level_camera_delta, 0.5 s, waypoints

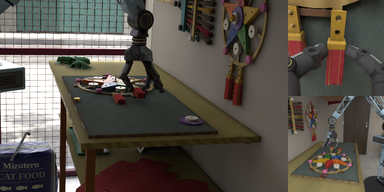R -5 454 1921, 0 100 0, 96 0 26, 23, tips 0 -24 175, 30 98 176, 0 22 177, -30 98 176. Base. Camera 517, 1 25 97, 100 -5 0

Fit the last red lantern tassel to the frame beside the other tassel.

R499512500499500497485t500516494i500500500m500476490r500500500 B500500500
